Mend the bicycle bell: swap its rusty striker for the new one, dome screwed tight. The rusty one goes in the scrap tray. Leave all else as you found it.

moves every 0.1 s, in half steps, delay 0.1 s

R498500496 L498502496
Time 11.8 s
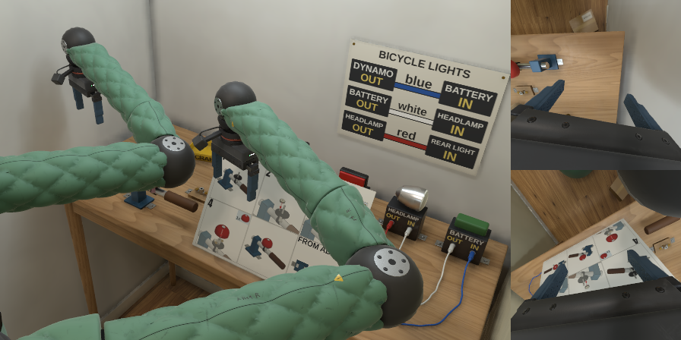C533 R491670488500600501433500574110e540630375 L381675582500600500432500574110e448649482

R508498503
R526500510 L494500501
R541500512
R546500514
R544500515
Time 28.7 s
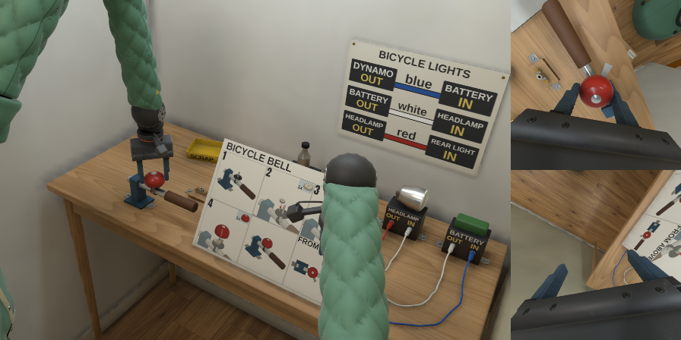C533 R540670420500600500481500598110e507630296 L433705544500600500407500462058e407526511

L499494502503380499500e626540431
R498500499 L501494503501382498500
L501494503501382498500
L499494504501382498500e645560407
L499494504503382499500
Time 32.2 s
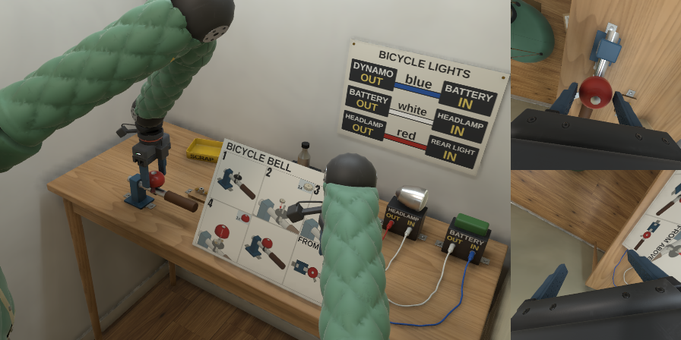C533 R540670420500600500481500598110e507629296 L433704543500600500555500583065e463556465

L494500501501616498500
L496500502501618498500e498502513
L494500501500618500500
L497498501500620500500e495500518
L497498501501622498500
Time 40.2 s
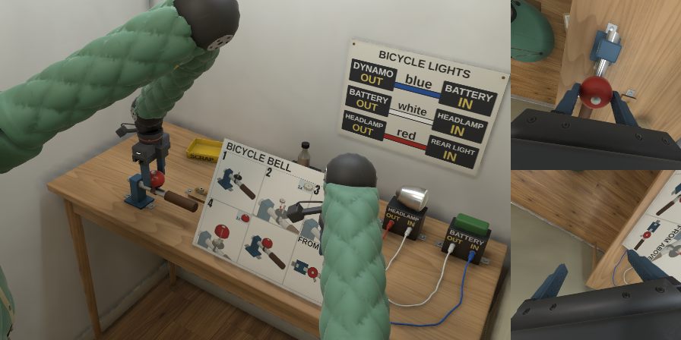C533 R540670420500600500481500598110e507629296 L433704543500600500536500593056e467560461

L496496502500388500500
L496496502500390500500e537560463
L496496502500386500500
L496496502500388500500e532556464
L496496502500390500500
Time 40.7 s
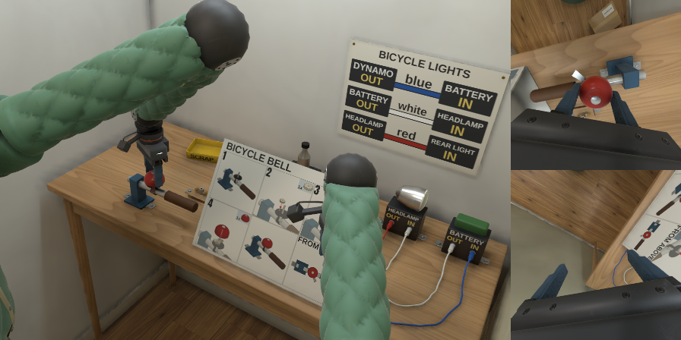C533 R540670420500600500481500598110e507629296 L433704543500600500438500579056e471567456

L496496502500388500500e530554467
L496496502500388500500
L496496502501386498500e526552469
L496496502502398501500
L496496502502436501500e520544475
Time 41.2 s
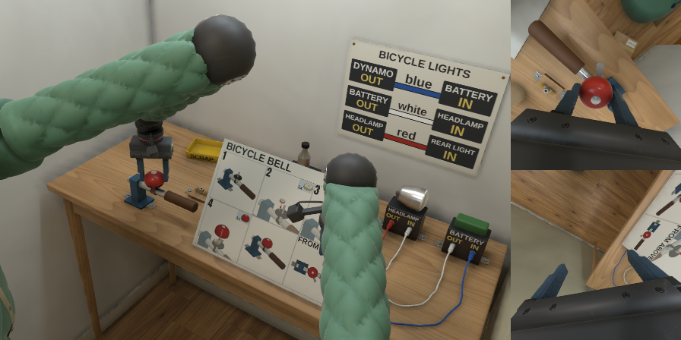C533 R540670420500600500481500598110e507629296 L433704543500600500401500490056e474572453

hold
L495496504500496500500
hold
L496498502500502500510
L496498502503514499500
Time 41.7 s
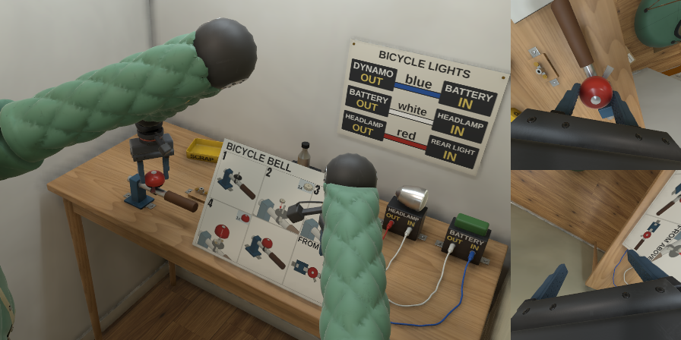C533 R540670419500600500481500598110e507629296 L433704543500600500407500462056e475573453

L496500502501532498500
L496500502500564500500
L496502502500594500500e511522488
L496502502500610500500
L494500501500610500500e508516491
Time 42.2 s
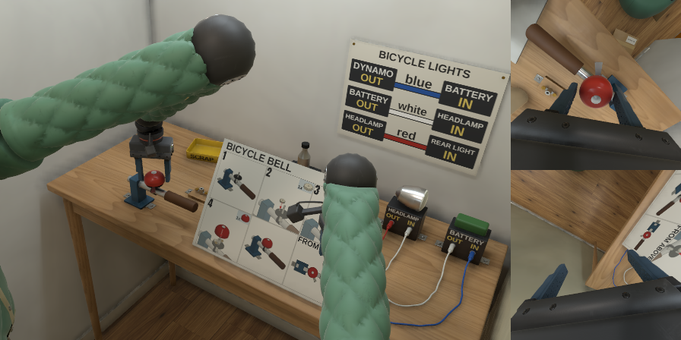C533 R540670420500600500481500598110e507629296 L433704543500600500401500516066e474572454

L496500499500612500500
L497500501500610500500e508514491
L497500501500610500500
L494500501500610500500e509514494
L494500501500612500500
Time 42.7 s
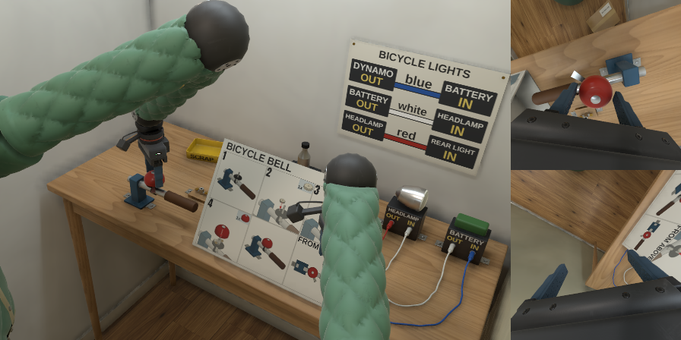C533 R540670420500600500481500598110e507629296 L433704543500600500462500592066e471567457

L496500502500610500500e508512496
L496500502500610500500
L497500501501610498500e507510497
L496500499501612498500e506508499
L496500499500614500500
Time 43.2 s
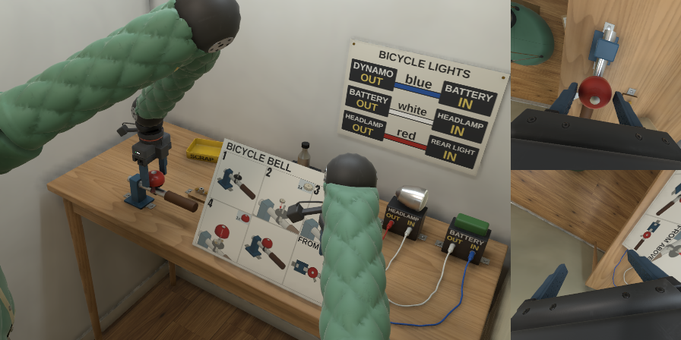C533 R540670420500600500481500598110e507629296 L433704543500600500558500581066e467560461

L494498501502616501500e503508502
L496500502500618500500
L496498502500618500500
L494500501500616500500e500504510
L496500499501616498500
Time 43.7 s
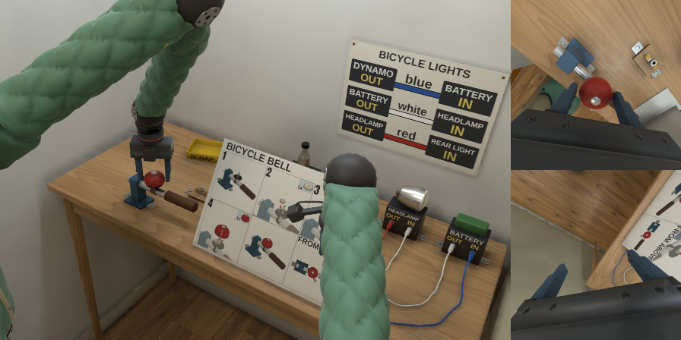C533 R540670420500600500481500598110e507629296 L433704543499600500599501489066e460551468

L496500502501618498500
L496498502500620500500
L496498502500620500500e492498526
L497498501500620500460
L496498502501584498460
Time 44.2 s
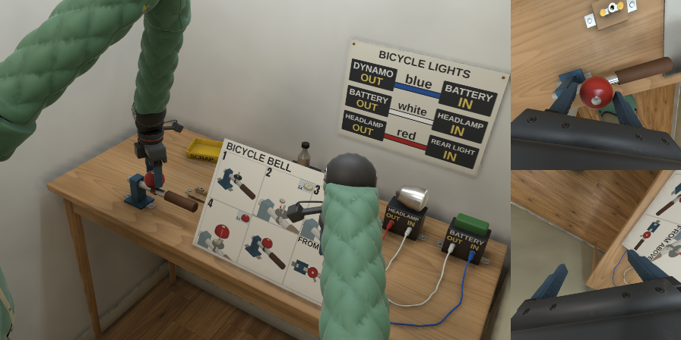C533 R540670420500600500481500598110e507629296 L433704543499600500535500406066e446539480

L494498501501524498460
L494498501501460498460
L496496502500410500490
L496496502502384501490
L494494501502378501490
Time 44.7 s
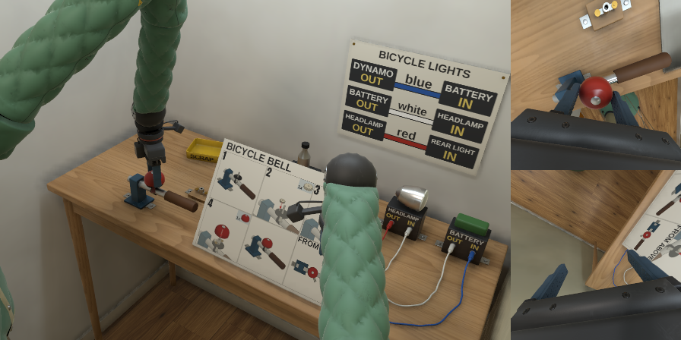C533 R540670420500600500481500598110e507629296 L433704543500600499549499413057e444537481

L494494501503378499500
L494496501503382499500e587590429
L494496501500384500500
L494496501500382500500
L494498501500384500500e565582443
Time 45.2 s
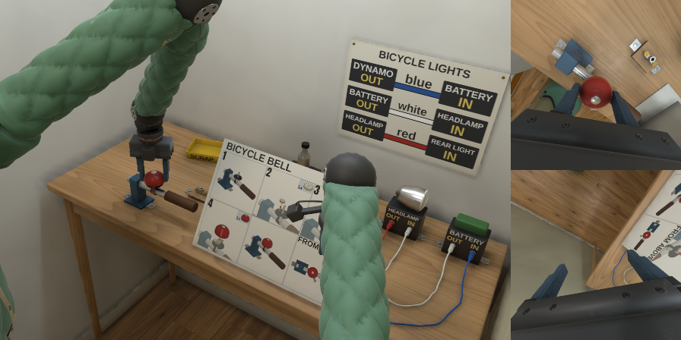C533 R540670420500600500481500598110e507629296 L433703543501600500600499504057e459550468

L497498501502386501500
L497498501500388500500e553574454
L497498501500388500500
L496500502500386500500e542564463
L496500502500388500500
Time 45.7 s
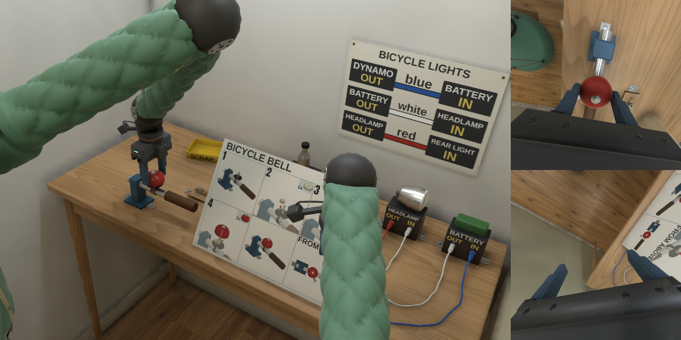C533 R540670420500600500481500598110e507629296 L433703543500600500548500588056e467560460

L496500502501390498500
L496500502501390498500e537560467
L496500502500388500500
L496500502501388498500e530556470
L498500503501390498500
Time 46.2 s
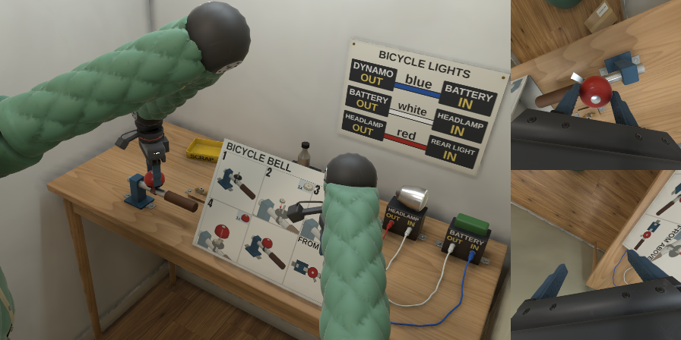C533 R540670420500600500481500598110e507629296 L433703543500600500450500587056e471567456

L498500503500388500500e528552469
L498500503500386500500
L496500502501388498500e525550474
L496500502501390498500
L496500502501392498500e522548474
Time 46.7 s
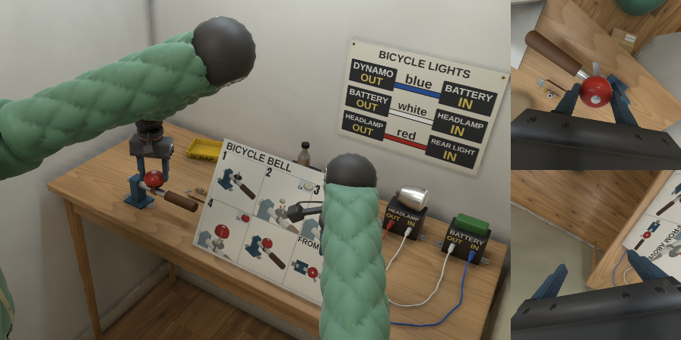C533 R540670420500600500481500598110e507629296 L433703543500600500400500503056e474572453

L496500502501428498500
hold
hold
L495500504500500500500
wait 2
L496502502501512498510
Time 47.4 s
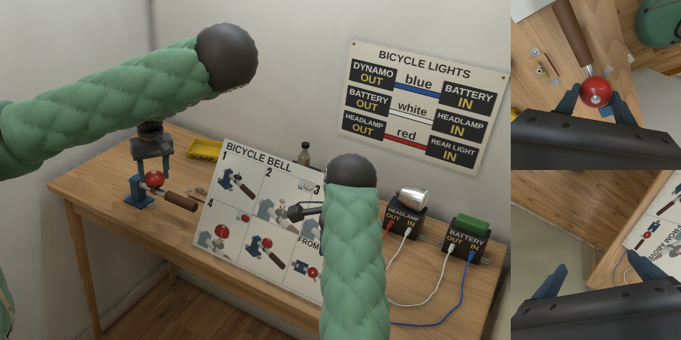C533 R540670419500600500481500598110e507629296 L433703543500600500407500462056e475574452

L496504502501528498509
L496504502500562500500e512526486
L496502502502594501500
L496500502502612501500e508516488
L494500501500614500500
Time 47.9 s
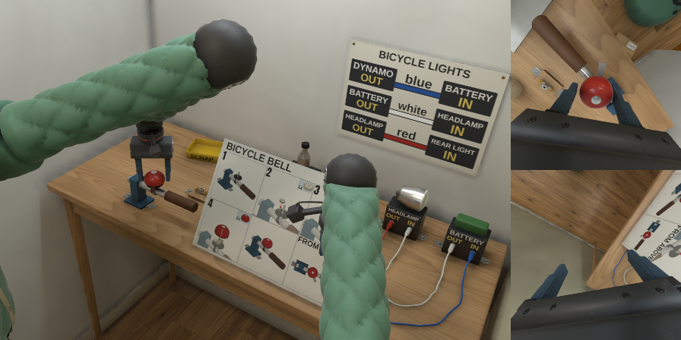C533 R540670420500600500481500598110e507629296 L433704543500600500400500503065e475573453

L494500501500614500500
L494500501500614500500e508518491
L497500501500612500500
L497500501500614500500e506510494
L494500501500616500500
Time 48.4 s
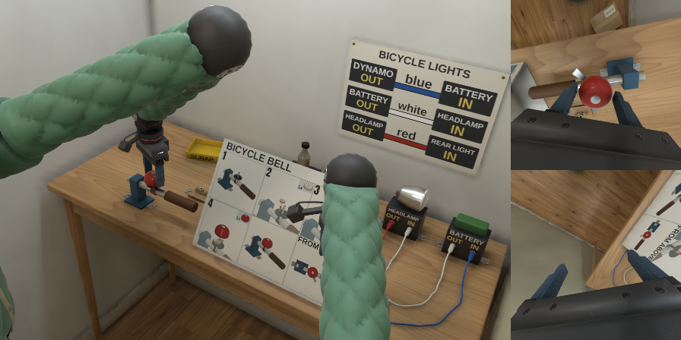C533 R540670420500600500481500598110e507629296 L433704543500600500451500587065e472568455

L494500501500614500500e508512496
L497500501500612500500
L496500502500614500500e508512496
L496500502500612500500
L494500501500614500500e507510500
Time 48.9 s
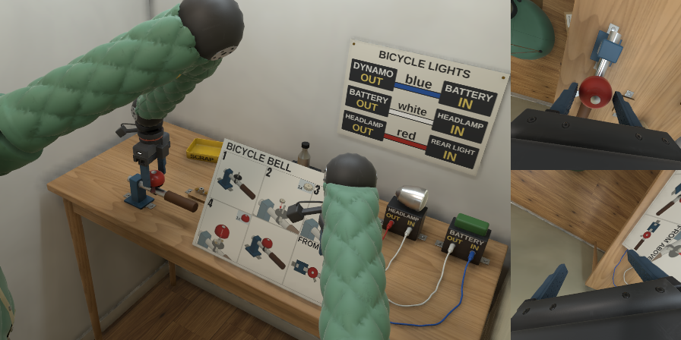C533 R540670420500600500481500598110e507629296 L433704543500600500551500586065e468562460

L496500499500614500500
L496500502501612498500e505506503
L496500502501612498500
L496498499500612500500e501504506
L494500501500616500500
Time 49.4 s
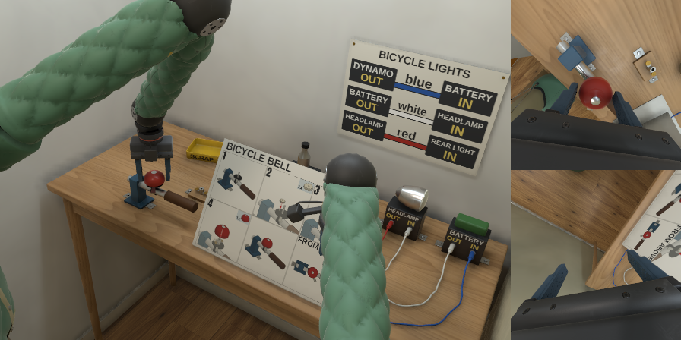C533 R540670420500600500481500598110e507629296 L433704543500600500600500501065e462553466

L497500501501618498500
L496500502501616498500e499502516
L494498501500618500500
L496498502500618500500e490498525
L497498501501616498500
